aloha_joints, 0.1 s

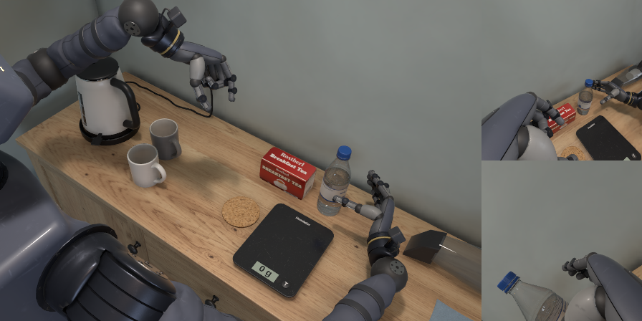R joints 26 38 -14 59 140 -45 -15, 661 -329 132, 31 95 0, 95 -31 7, 96, tips 15 -12 123, 21 106 124, 4 106 125, -13 107 122, -28 104 102. L joints 77 24 -51 107 71 -83 71, 505 -41 351, -21 -53 -82, -96 26 8, 29, tips 15 -16 124, 16 -78 125, 6 -44 74, -10 -40 66, -22 -40 60. Torso joints 692. Camera -54 -470 902, 58 38 -72, 58 -81 3
[1.337, 0.415, -0.890, 1.860, 1.231, -1.445, 1.239, 0.31, 0.015, -0.016, 0.124, 0.016, -0.078, 0.125, 0.006, -0.044, 0.074, -0.010, -0.040, 0.066, -0.022, -0.040, 0.060, 0.448, 0.656, -0.238, 1.029, 2.446, -0.784, -0.269, 1.00, 0.015, -0.012, 0.123, 0.021, 0.106, 0.124, 0.004, 0.106, 0.125, -0.013, 0.107, 0.122, -0.028, 0.104, 0.102, 0.692]

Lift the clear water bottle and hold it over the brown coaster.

[1.323, 0.414, -0.883, 1.868, 1.234, -1.427, 1.238, 0.31, 0.014, -0.016, 0.124, 0.015, -0.078, 0.125, 0.006, -0.044, 0.075, -0.010, -0.040, 0.067, -0.021, -0.040, 0.060, 0.452, 0.632, -0.233, 0.999, 2.443, -0.798, -0.292, 1.00, 0.015, -0.012, 0.123, 0.021, 0.106, 0.124, 0.004, 0.106, 0.125, -0.013, 0.107, 0.122, -0.028, 0.104, 0.102, 0.692]
